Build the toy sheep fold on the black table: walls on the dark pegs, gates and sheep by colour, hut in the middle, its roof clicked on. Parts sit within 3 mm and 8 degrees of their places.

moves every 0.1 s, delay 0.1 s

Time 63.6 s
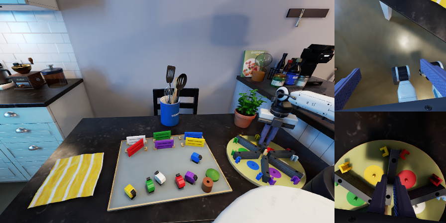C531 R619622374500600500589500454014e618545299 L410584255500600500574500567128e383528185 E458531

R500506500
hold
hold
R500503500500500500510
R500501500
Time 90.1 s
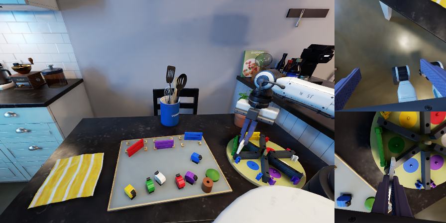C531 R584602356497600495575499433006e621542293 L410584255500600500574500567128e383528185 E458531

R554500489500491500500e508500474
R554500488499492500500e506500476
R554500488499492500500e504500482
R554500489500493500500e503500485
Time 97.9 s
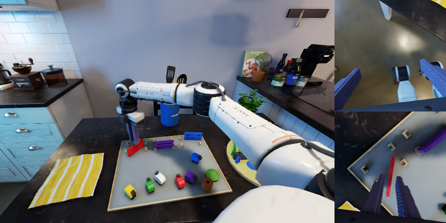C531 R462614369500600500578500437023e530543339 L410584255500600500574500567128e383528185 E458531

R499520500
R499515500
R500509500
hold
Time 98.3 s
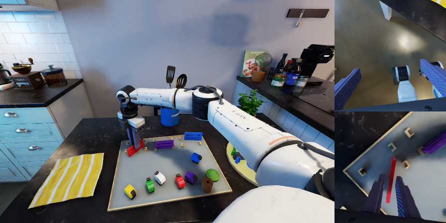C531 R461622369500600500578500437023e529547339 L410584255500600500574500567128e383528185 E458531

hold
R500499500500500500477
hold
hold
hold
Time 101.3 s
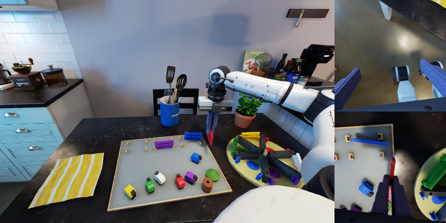C531 R552603372502600496600498497006e601542321 L410584255500600500574500567128e383528185 E458531

R553499502499487500500
R553499502499487500500e517504480
R554499501499488500500e514505482 Le500502501
R553499501499488500500e511503484
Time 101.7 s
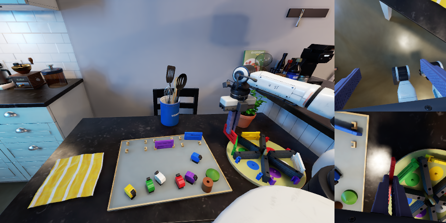C531 R576602373502600495599498516006e610541312 L410583255500600500574500567128e383527185 E458531

R553499501499488500500e510500486
R553499501499488499500e508500487
R553499502499489499500e505502490
R554499502500489499500
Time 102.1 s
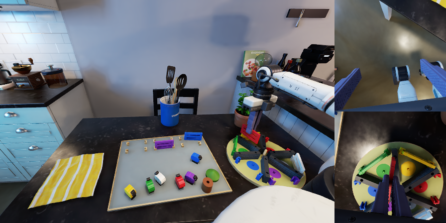C531 R596602373503600494595499532006e614543305 L410584255500600500574500567128e383528185 E458531

R553499501499490500500
R553500501499490500500
R551502502499491499500
R546508502500493499500
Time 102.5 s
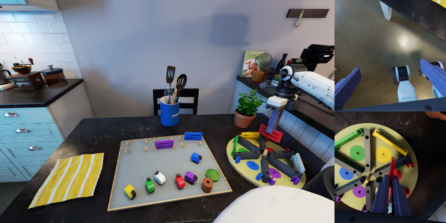C531 R623602374503600493588501547006e615543304 L410584255500600500574500567128e383528185 E458531

R537515502500494499500
R522520502
R509521501
R502513501500499499500
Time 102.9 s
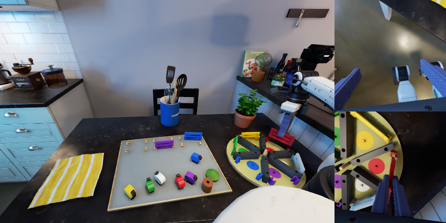C531 R636609374504600493585500553006e613542307 L410584255500600500574500567128e383528185 E458531

R500504500
hold
hold
R500503501
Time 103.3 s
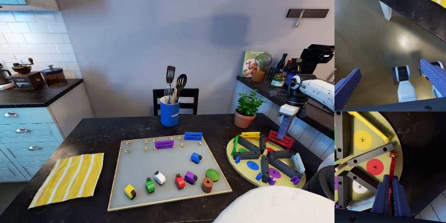C531 R637611374505600493584500554006e613542307 L410584255500600500574500567128e383528185 E458531

R499506501
R498506502
R498504502
R499505501501500501500
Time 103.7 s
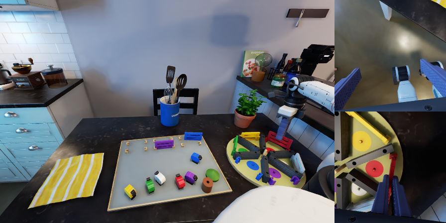C531 R636613375505600493584500554006e613542307 L410584255500600500574500567128e383528185 E458531

R500506500502500502500
R501509499504500503500e507506489 Le500499500
R501512498506500504500
R500513499
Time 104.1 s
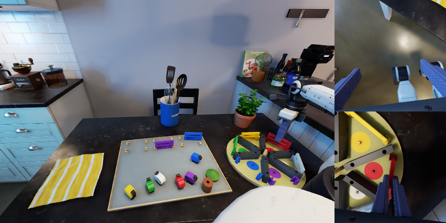C531 R637617375502600497584500554006e614544305 L410584255500600500574500567128e383528185 E458531

R501512499502500501500
R500507500
hold
hold
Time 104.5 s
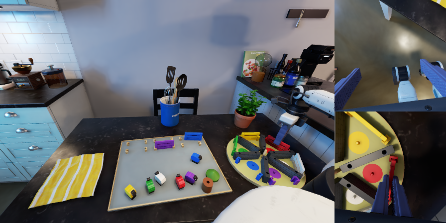C531 R637620375500600500584500553006e616545303 L410584255500600500574500567128e383528185 E458531

R500502500500500500510
R500501500
hold
hold
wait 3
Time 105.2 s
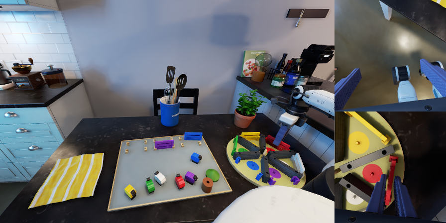C531 R636620375500600500584500554016e616545302 L410584255500600500574500567128e383528185 E458531

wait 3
R500486500
R498474500500500500507
R487473501499497500500
R473478503499493500500
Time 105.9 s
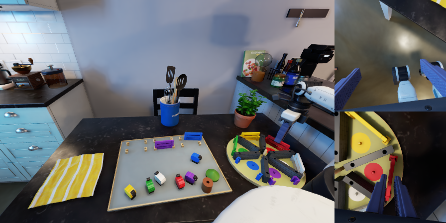C531 R636615375500600500584500554016e616544302 L410584255500600500574500567128e383528185 E458531

R460486505500490500500
R452492506500488500500
R447497506500486500500e497501504
R446499507500485501500e495503509
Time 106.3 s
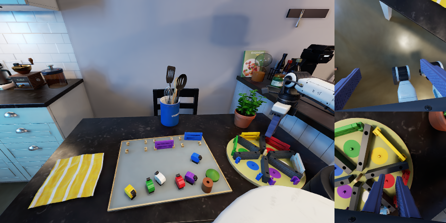C531 R620608377500600500576500565023e617543301 L410584255500600500574500567128e383528185 E458531

R446500507500485501500e492502513
R446500507499485501500
R447500508500484500500
R447500508500484500500
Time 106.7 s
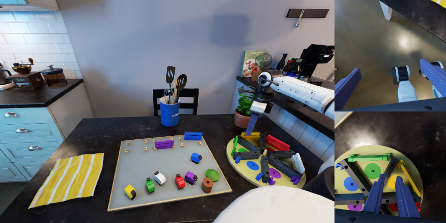C531 R596608379500600500559500581023e614543306 L410584255500600500574500567128e383528185 E458531

R447500508500485501500
R447500509500485501500
R447499509500484501500
R447499509500484500500
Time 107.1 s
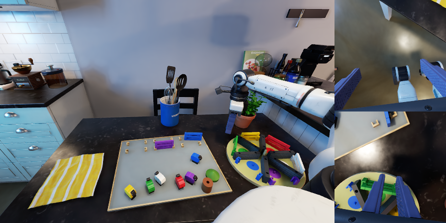C531 R573608383500600500538500592023e606542316 L410584255500600500574500567128e383528185 E458531

R447500510500485500500
R448501511500486500500
R451505510500487501500
R457510510500489501500
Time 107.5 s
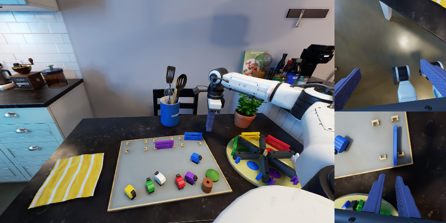C531 R549608387501600500516500599023e594542327 L410584255500600500574500567128e383528185 E458531

R470515507500493500500
R482517504501496500500
R493511502
hold
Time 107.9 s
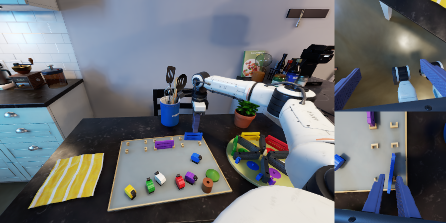C531 R535614390501600500504500600023e584543333 L410584255500600500574500567128e383528185 E458531

hold
hold
hold
R500509500
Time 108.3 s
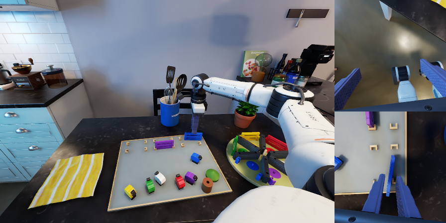C531 R535615390500600500504500600023e584543333 L410584255500600500574500567128e383528185 E458531

R499518500e498501502
R500520500e497501502
R500515501
R500509500
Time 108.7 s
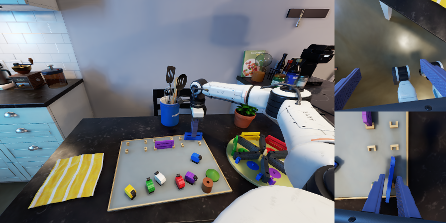C531 R535621390500600500504500600023e583544333 L410584254500600500574500567128e383528185 E458531

hold
hold
R500499500500500500477
hold
hold
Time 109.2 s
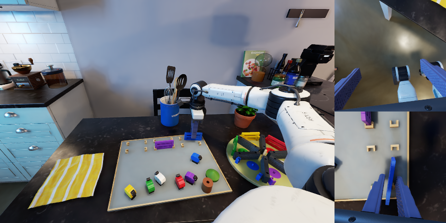C531 R535623390500600500504500600023e583544333 L410584255500600500574500567128e383528185 E458531

hold
hold
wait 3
R501487499499500500500
R504475496499502500500
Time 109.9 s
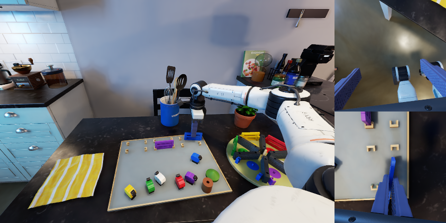C531 R535622390500600500504500600006e583544333 L410584255500600500574500567128e383528185 E458531

R512473488499507499500
R522478479499512499500
R528483473499515499500
R532488469498518499500
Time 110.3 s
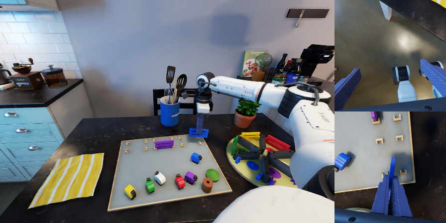C531 R542611384501600499517501599006e590542330 L410584255500600500574500567128e383528185 E458531

R534492467498519499500
R534494467498519499500
R534494467498519499500
R533494467498519499500e527503468
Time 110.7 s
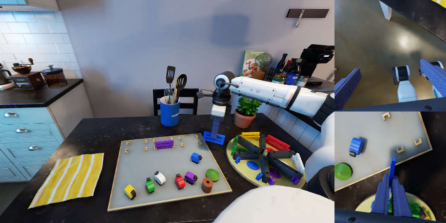C531 R555608371502600498540502591006e604542318 L410584255500600500574500567128e383528185 E458531

R533494467499518498500e525504465
R534494467499518498500e522505464
R534494468499519498500e519505465
R533497468498519498500
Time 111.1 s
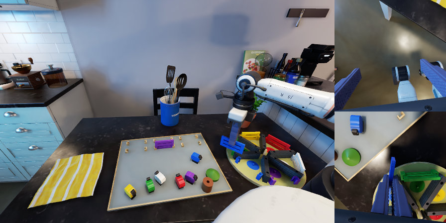C531 R570604357503600496565501576006e616543302 L410583255500600500574500567128e383528185 E458531

R530502470499517498500
R526509474499514498500
R517516483499509499500e506504479
R509520492498505499500
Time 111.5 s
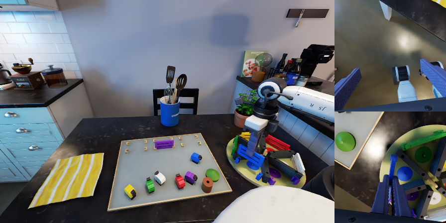C531 R584607343504600494583500556006e623544287 L410584255500600500574500567128e383528185 E458531

R503513498
hold
R499500500
hold
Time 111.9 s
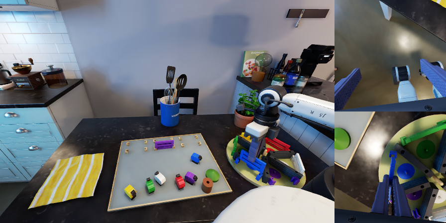C531 R585611342505600492585500553006e623545284 L410584255500600500574500567128e383528185 E458531

R500501500
R500503500
R499505501
R499505502
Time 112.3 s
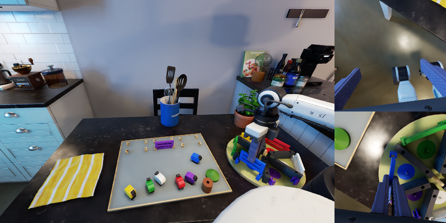C531 R585612342505600492585500553006e623545284 L410584255500600500574500567128e383528185 E458531

R498505503501500500500
R499505502501500501500
R500506500502500501500
R501509499505500503500
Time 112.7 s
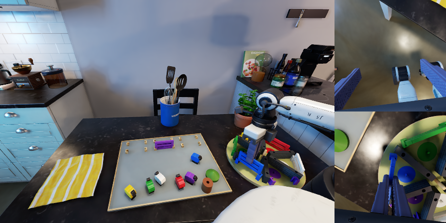C531 R585615343504600493585500553006e623545285 L410584255500600500574500567128e383528185 E458531

R501512498507500504500
R501513498504500503500
R500512499501500501500
R500507500
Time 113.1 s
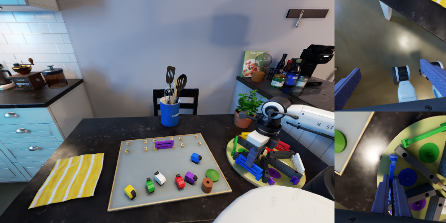C531 R585619342500600500585500553006e625546279 L410584255500600500574500567128e383528185 E458531

R500503500
hold
hold
R500502500500500500510
R500501500
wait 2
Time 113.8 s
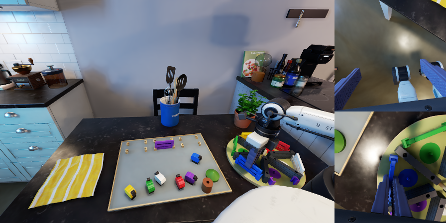C531 R585621342500600500585500553006e625546279 L410584255500600500574500567128e383528185 E458531

hold
hold
hold
R500499500
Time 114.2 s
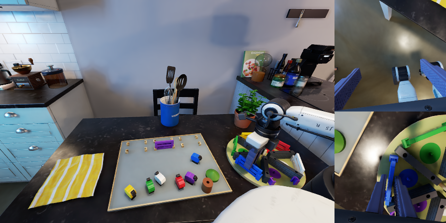C531 R585621342500600500585500553016e625546279 L410584255500600500574500567128e383528185 E458531

hold
hold
hold
hold
R500488500e500504499
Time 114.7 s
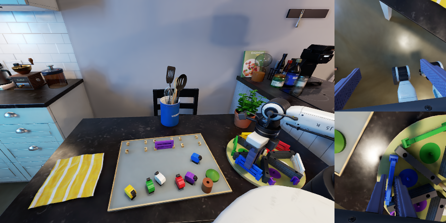C531 R585621342500600500585500553016e625546278 L410584255500600500574500567128e383528185 E458531

R498476501500499500500
R489474504500496500500
R478478508500492500507
R466485513500487500500
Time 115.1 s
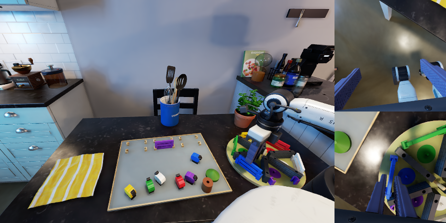C531 R583612343500600500583500556016e625546280 L410584255500600500574500567128e383528185 E458531

R458491516500484500500
R455497517500483500500
R454499517500483500500
R453500518500483500500
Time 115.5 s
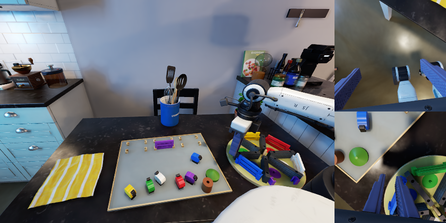C531 R566608349500600500569500573023e619544296 L410584255500600500574500567128e383528185 E458531

R453500518500482500500
R453500517500482501500
R453499517500483501500
R454499518500483500500
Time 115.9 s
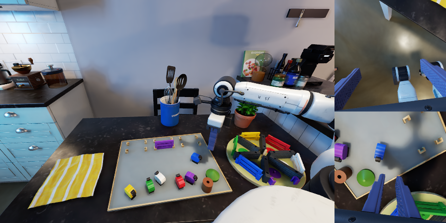C531 R545608356500600500547500588023e607542315 L410584255500600500574500567128e383528185 E458531

R454500518501482500500
R454500518501482501500e462495528 Le500500500
R454500518500483501500e460492525
R453499518501483500500e458495523
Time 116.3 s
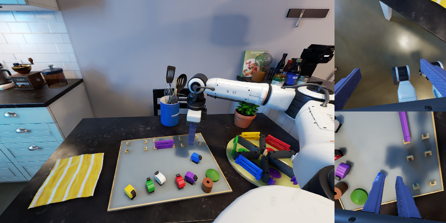C531 R525608364500600499521501598023e591541329 L410584255500600500574500567128e383528185 E458531

R454501517501483500500
R457505516500484501500
R462510514500486501500
R473515510501490500500
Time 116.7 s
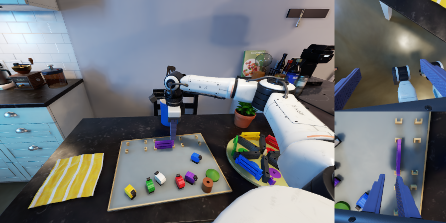C531 R504608372500600499496501600023e571540338 L410584255500600500574500567128e383528185 E458531

R485516506501494500500
R494511503
hold
R500500500501500501500
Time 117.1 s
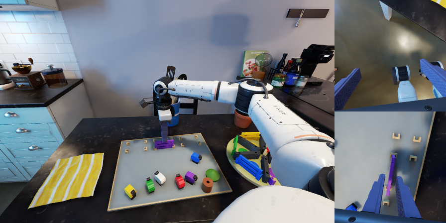C531 R496614374501600499485501599023e562542340 L410584255500600500574500567128e383528185 E458531

hold
R501500500
hold
hold
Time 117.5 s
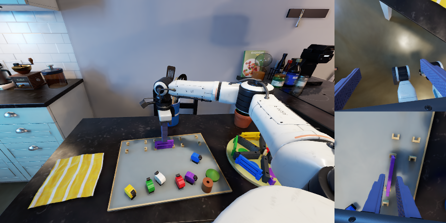C531 R496614375500600500485500599023e563542340 L410584255500600500574500567128e383528185 E458531

R500509500
R500518500
R500520500
R499515500
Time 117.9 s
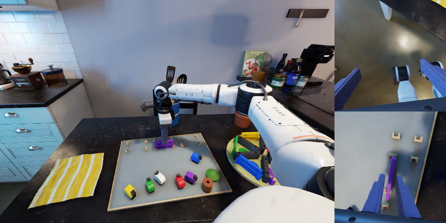C531 R496619375500600500485500599023e563543340 L410584255500600500574500567128e383528185 E458531

R499508500
hold
R500500500
R500500500500500500477
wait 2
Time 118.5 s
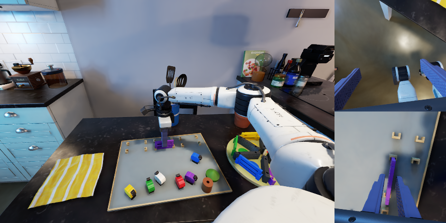C531 R496622375500600500485500599023e562545340 L410584255500600500574500567128e383528185 E458531

hold
hold
hold
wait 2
R500487500
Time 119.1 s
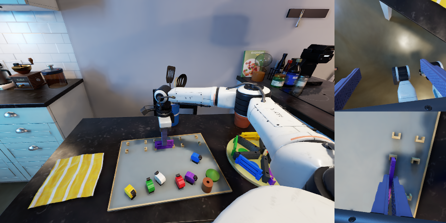C531 R496622375500600500485500599006e562545340 L410584255500600500574500567128e383528185 E458531

R502474499500500499500
R508468497
R517471493
R529478488499501499500
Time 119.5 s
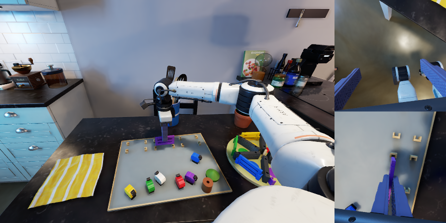C531 R498613374501600500485500599006e564542340 L410584255500600500574500567128e383528185 E458531

R539486484
R545492481500501499500
R548496480500501499500
R549497480499501498500
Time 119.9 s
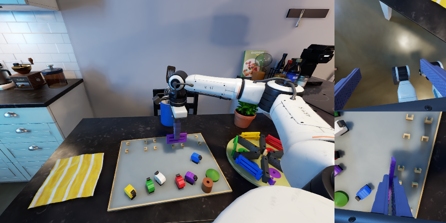C531 R513606368501600501486499599006e580540335 L410584255500600500574500567128e383528185 E458531

R548497480499501498500
R548497480499502499500
R549497480499502499500
R549497480499502499500
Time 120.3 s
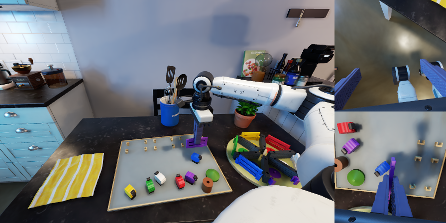C531 R532605360503600501488500599006e599541323 L410584255500600500574500567128e383528185 E458531

R548497480e532507462 Le500499500
R548497480500502498500
R548497480
R549497480499502498500
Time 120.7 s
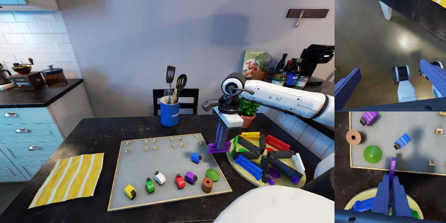C531 R554604351503600500490500600006e614544306 L410584255500600500574500567128e383528185 E458531

R548497480
R548497480500502499500e516497454
R549497480e514486452
R548496480500501499500
